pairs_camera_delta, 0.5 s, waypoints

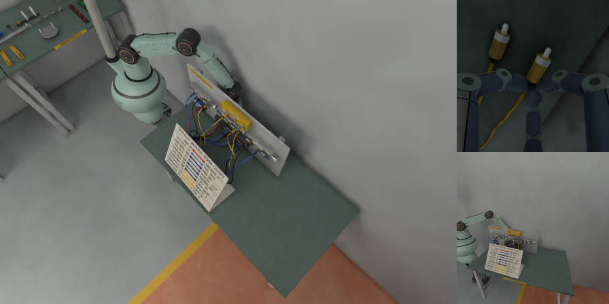R 46 -248 1772, 6 40 92, 83 -52 17, 3, tips 0 -15 132, 10 6 131, -1 2 132. Base. Camera 2278, -2 -43 -90

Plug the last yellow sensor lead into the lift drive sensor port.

position x=+0 y=-5 z=-11 rotation rx=+0.0 ry=-0.1 rz=+0.0 grip=-3 thumb thumb_x=+0 thumb_y=+4 thumb_z=-2 index index_x=-4 index_y=-3 index_z=-2 middle middle_x=+6 middle_y=-5 middle_z=-4 | base forward=+0 left=+0 turn_left=+0.0
